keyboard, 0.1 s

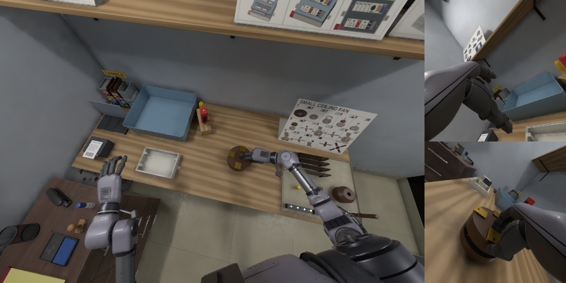R 227 831 247, -30 94 14, -90 -33 29, 34, tips 14 23 124, 23 72 125, 5 72 125, -12 43 55, -28 40 50. L -355 587 128, -10 71 70, 10 71 -70, 96, tips 15 12 123, 26 -105 124, 5 -106 125, -16 -106 122, -40 -102 103. Base. Head -18 66. Camera 915, 0 91 41, 100 0 0

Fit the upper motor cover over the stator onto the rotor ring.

R> f2 w1 x15
